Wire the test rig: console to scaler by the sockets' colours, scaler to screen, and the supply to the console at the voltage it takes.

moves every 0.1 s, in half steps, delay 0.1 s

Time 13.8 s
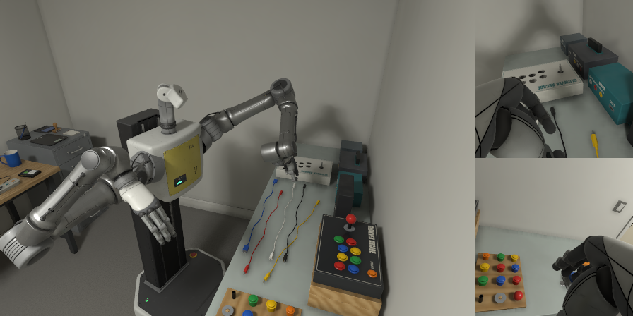C528 R440642423525597505560488421104t509490633i525612635m507613635r489613631e348647411 L564680548545588488474500403012t516469622i518429624m507453580r489456571e549593598

B481565491
B482562492
B482558492
B483554492
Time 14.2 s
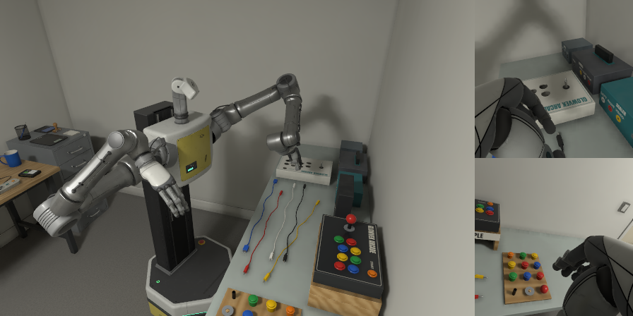C528 R445641451525597504558488419104t509490633i525612635m507613635r489613631e353647441 L573680573545588486471500404012t516469622i518429624m507453580r489456571e559593623

B485550493
B487545494
B488539495
B490532496
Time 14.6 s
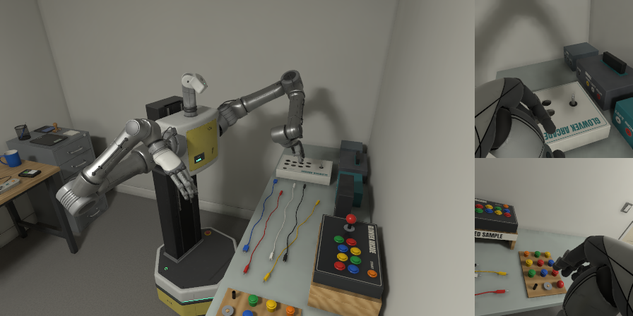C528 R449641472525597503556488418104t509490633i525612635m507613635r489613631e357647465 L579680591544588485469500405012t516469622i518429624m507453580r489456571e567593642

B492526497
B494520497
B496512498
B499505499
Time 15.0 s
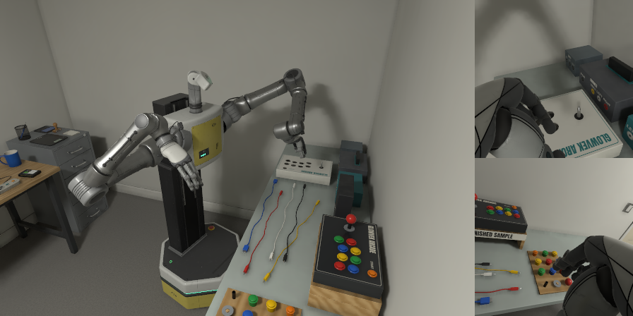C528 R452641483525597503556488418104t509490633i525612635m507613635r489613631e360646477 L583680601544588485468500405012t516469622i518429624m507453580r489456571e571593652

hold
hold
hold
hold
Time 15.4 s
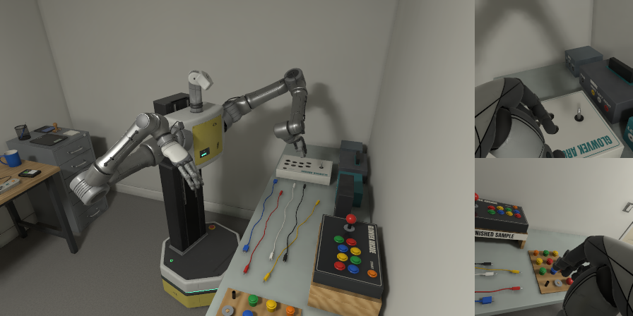C528 R452642484525597503555489417104t509490633i525612635m507613635r489613631e360646478 L584680602544588485468500405012t516469622i518429624m507453580r489456571e572593653

hold
hold
hold
L510504505t500501500i500499500
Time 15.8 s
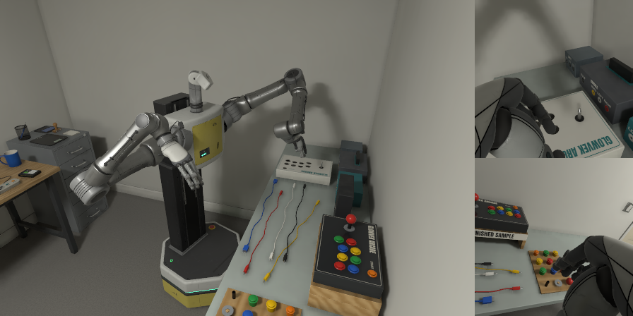C528 R452642485525597503555488418104t509490633i525612635m507613635r489613631e360647478 L584680602544588485468500405012t516469622i518429624m507453580r489456571e572593653

L523508511500498500500t499505500i499495500
L540516516501496502500t499508500i499492500
L553522519501494502500t498510500i498490499
L568528525501492502500t498511503i499490503
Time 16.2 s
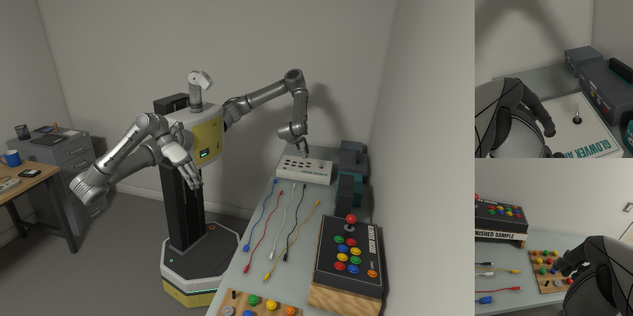C528 R452642485525597503555488417104t509490633i525612635m507613635r489613631e360647478 L589682604544589486469500405018t516473622i517425624m507453580r489456571e573595655

L580532529499492503500t498510506i499489507
L589534530499492503500t497511508i500492508
L590536532501492502500t498509506i500494505
L587536531500492500500t499503503
